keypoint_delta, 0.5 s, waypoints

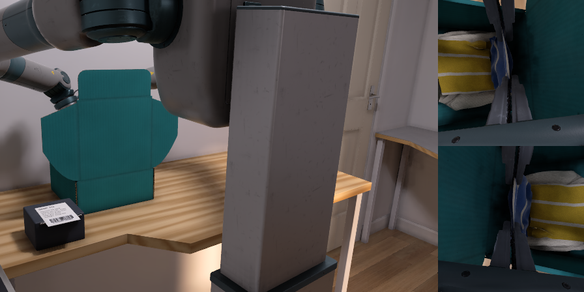R -265 418 1264, -2 85 -52, -51 44 74, 4. L -338 411 1208, 51 85 -11, 59 -44 -68, 4. Base. Camera 547, 2 27 96, 100 -6 0

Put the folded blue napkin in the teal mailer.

R479539529477517526473512537 L478540528474519535476509529 B500500500
